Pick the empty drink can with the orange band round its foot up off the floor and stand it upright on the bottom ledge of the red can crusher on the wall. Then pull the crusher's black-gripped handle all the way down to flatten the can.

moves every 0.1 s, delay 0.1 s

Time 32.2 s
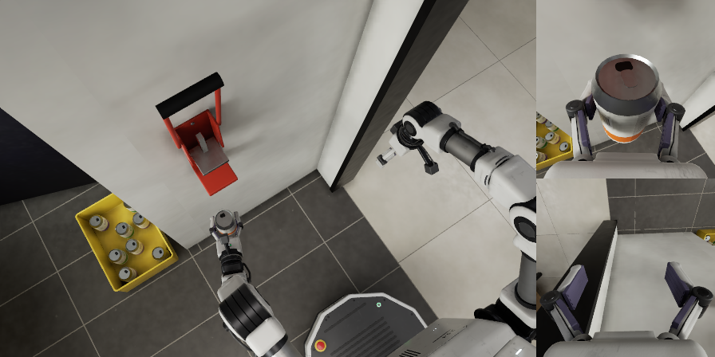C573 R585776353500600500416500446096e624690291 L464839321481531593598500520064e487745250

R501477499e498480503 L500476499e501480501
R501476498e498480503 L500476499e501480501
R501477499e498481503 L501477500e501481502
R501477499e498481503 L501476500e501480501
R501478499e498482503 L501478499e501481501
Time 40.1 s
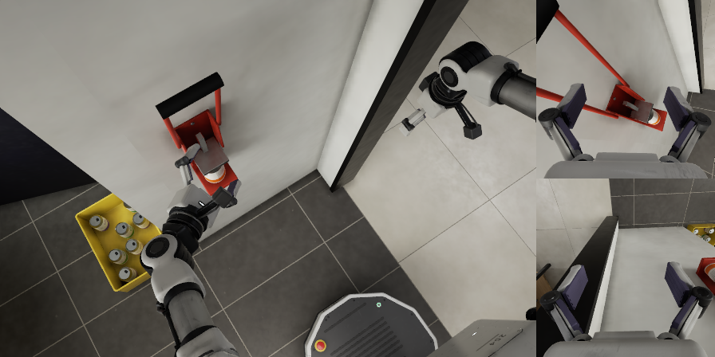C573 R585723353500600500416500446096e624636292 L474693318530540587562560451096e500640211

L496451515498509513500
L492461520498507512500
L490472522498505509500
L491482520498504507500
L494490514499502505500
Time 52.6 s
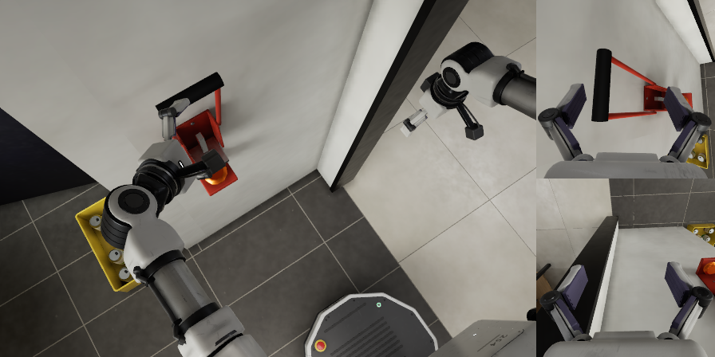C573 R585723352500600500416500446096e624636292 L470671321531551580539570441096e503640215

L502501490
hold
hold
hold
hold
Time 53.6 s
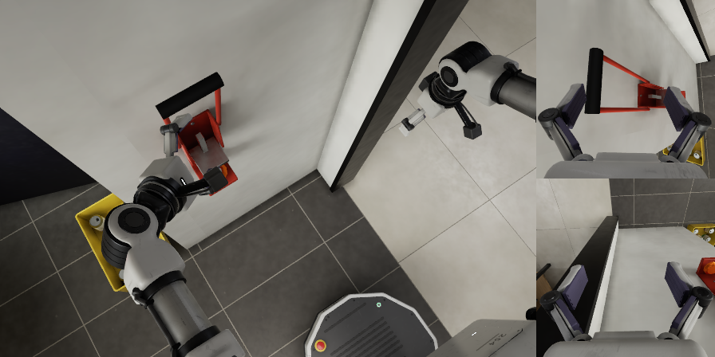C573 R585723353500600500416500446096e624636292 L471671318531552580539570440096e503638212

hold
hold
hold
hold
hold
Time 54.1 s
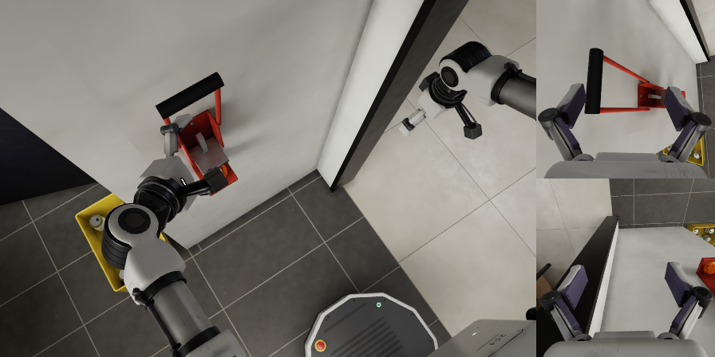C573 R585723353500600500416500446096e624636292 L471671318531552580539570440096e503638212

hold
hold
hold
hold
hold
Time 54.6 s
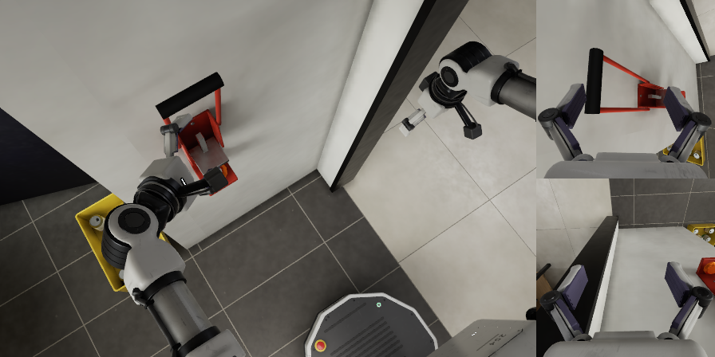C573 R585723353500600500416500446096e624636292 L471671318531552580539570440096e503638212

done
